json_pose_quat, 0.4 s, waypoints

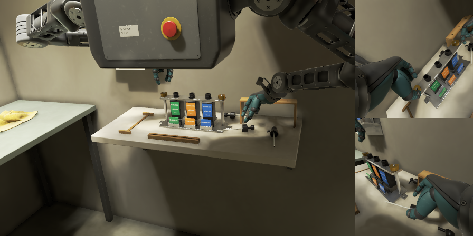R 414 -107 67, -22 50 -84, 92 39 -1, 26, tips 15 18 124, 15 76 125, 6 44 74, -10 40 66. L 415 235 208, 1 0 -100, -94 35 -1, 36, tips 15 -21 124, 24 -72 125, 6 -73 125, -10 -40 66. Base. Camera -698 -346 545, 83 40 -38, 39 -91 -10
{"right": {"position": [0.414, -0.107, 0.067], "rotation": [0.239, -0.532, -0.797, -0.155], "gripper": 0.026, "thumb": [0.015, 0.018, 0.124], "index": [0.015, 0.076, 0.125], "middle": [0.006, 0.044, 0.074], "ring": [-0.010, 0.040, 0.066]}, "left": {"position": [0.415, 0.235, 0.208], "rotation": [0.003, -0.571, 0.821, -0.002], "gripper": 0.036, "thumb": [0.015, -0.021, 0.124], "index": [0.024, -0.072, 0.125], "middle": [0.006, -0.073, 0.125], "ring": [-0.010, -0.040, 0.066]}, "base": [0.000, 0.000, 0.000]}

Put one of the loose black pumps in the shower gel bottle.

{"right": {"position": [0.413, -0.107, 0.020], "rotation": [0.237, -0.544, -0.789, -0.158], "thumb": [0.014, 0.018, 0.124], "middle": [0.006, 0.043, 0.075], "ring": [-0.010, 0.040, 0.067]}, "left": {"gripper": 0.037, "index": [0.024, -0.073, 0.125]}}
